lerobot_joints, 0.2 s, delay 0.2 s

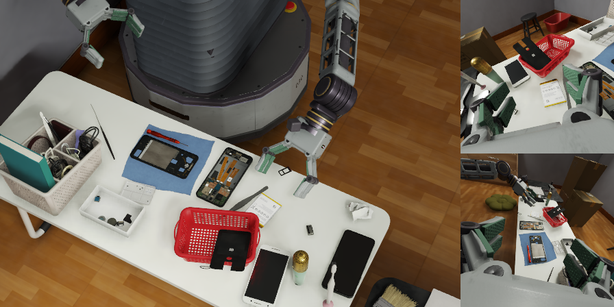R joints 11 20 -29 115 -117 63 -37, 492 55 263, 21 86 -47, 96 -26 -6, 112. L joints -13 19 25 97 61 -46 133, 555 499 105, 83 -16 -53, -19 -98 0, 97. Torso joints 96. Camera 1414 900 1558, -49 -30 -82, -48 87 -3
{"right_j1.pos": 10.6, "right_j2.pos": 19.9, "right_j3.pos": -28.8, "right_j4.pos": 114.8, "right_j5.pos": -116.7, "right_j6.pos": 63.3, "right_j7.pos": -37.3, "right_grip.pos": 100, "left_j1.pos": -13.4, "left_j2.pos": 18.8, "left_j3.pos": 24.9, "left_j4.pos": 97.4, "left_j5.pos": 61.0, "left_j6.pos": -45.8, "left_j7.pos": 132.6, "left_grip.pos": 86, "t1.pos": 96.2}

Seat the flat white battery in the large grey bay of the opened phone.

{"right_j1.pos": 10.6, "right_j2.pos": 19.9, "right_j3.pos": -28.8, "right_j4.pos": 114.9, "right_j5.pos": -116.7, "right_j6.pos": 63.3, "right_j7.pos": -37.3, "right_grip.pos": 100, "left_j1.pos": -5.4, "left_j2.pos": 17.6, "left_j3.pos": 18.6, "left_j4.pos": 88.7, "left_j5.pos": 54.6, "left_j6.pos": -42.1, "left_j7.pos": 134.8, "left_grip.pos": 86, "t1.pos": 96.0}
